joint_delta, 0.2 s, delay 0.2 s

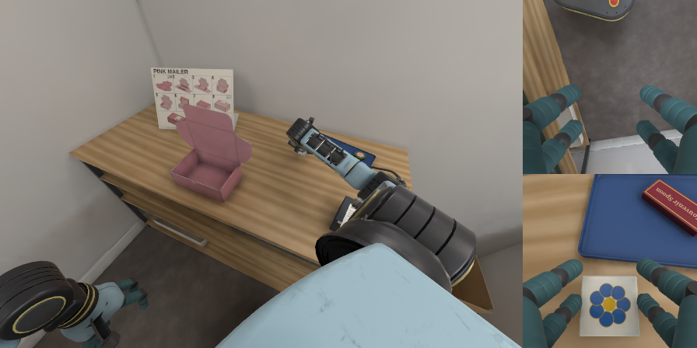R joints 4 53 2 90 15 -79 165, 473 -618 870, 26 -61 -75, -95 -31 -8, 46, tips 19 -31 131, 19 31 131, -19 33 131, -19 -34 131. L joints 57 52 -73 130 69 -95 -2, 342 151 883, -1 0 -100, -24 97 0, 51, tips 19 34 131, 19 -33 131, -19 -34 131, -19 34 131. Torso joints 696. Base. Head -41 48. Camera 112 -53 1395, 50 -44 -74, -66 -75 0

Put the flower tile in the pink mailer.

R457235543739218325517499t500500501i500500501m500482496r500519496 L500500500500499500500501t500500500i500500500m500500500r500500500 B500500500 E501500
